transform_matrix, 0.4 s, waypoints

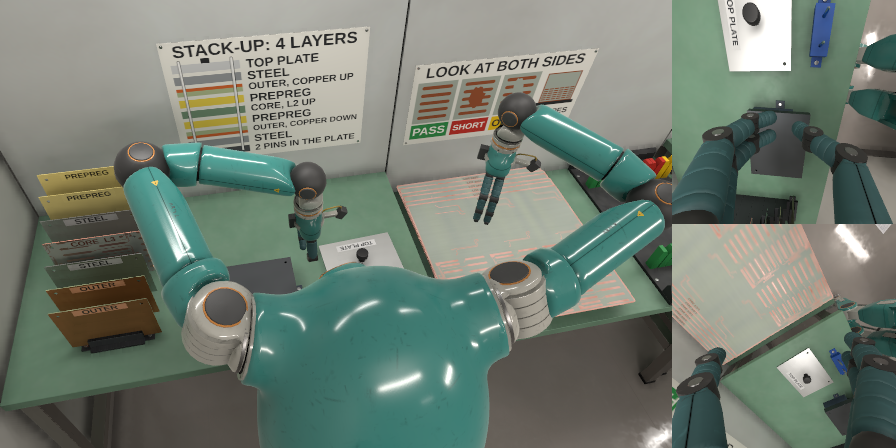R 393 -344 271, 1 1 -100, -91 42 0, 126, tips 0 -75 146, 12 74 147, -12 74 147. L 341 71 186, 7 -1 -100, -99 -8 -7, 16, tips 0 17 146, 12 -16 147, -12 -16 147. Base. Camera -394 135 1115, 65 -11 -75, -13 -99 3
right matrix: -0.418 -0.909 0.008 0.393 -0.909 0.418 0.007 -0.344 -0.009 -0.005 -1.000 0.271; gripper: 0.126; thumb: 0.000 -0.075 0.146; index: 0.012 0.074 0.147; middle: -0.012 0.074 0.147
left matrix: 0.081 -0.994 0.069 0.341 -0.997 -0.082 -0.010 0.071 0.016 -0.067 -0.998 0.186; gripper: 0.016; thumb: 0.000 0.017 0.146; index: 0.012 -0.016 0.147; middle: -0.012 -0.016 0.147
base: 0.000 0.000 0.000

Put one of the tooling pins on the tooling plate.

right matrix: -0.418 -0.909 0.009 0.393 -0.908 0.418 0.006 -0.344 -0.009 -0.005 -1.000 0.271
left matrix: 0.083 -0.994 0.068 0.302 -0.996 -0.084 -0.010 -0.056 0.016 -0.067 -0.998 0.116; gripper: 0.017; thumb: 0.000 0.018 0.146
